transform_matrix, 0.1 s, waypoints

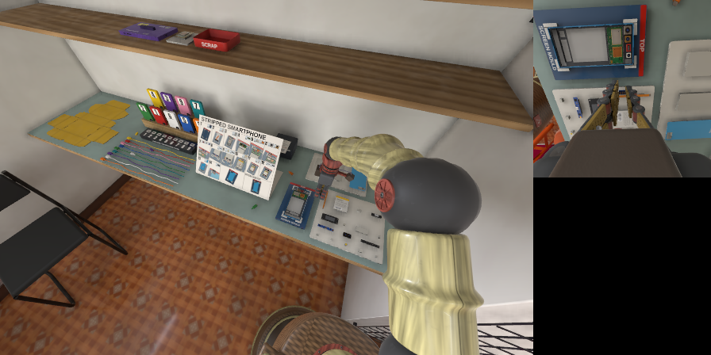R 579 276 868, 0 -1 -100, 99 15 0, 13. Camera 42 233 1613, 52 31 -79, 52 -86 0
matrix: -0.147 0.989 0.005 0.579 0.989 0.147 -0.008 0.276 -0.009 0.004 -1.000 0.868; gripper: 0.013

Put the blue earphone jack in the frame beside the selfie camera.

matrix: -0.149 0.989 0.003 0.586 0.989 0.149 0.001 0.335 0.001 0.003 -1.000 0.861; gripper: 0.010
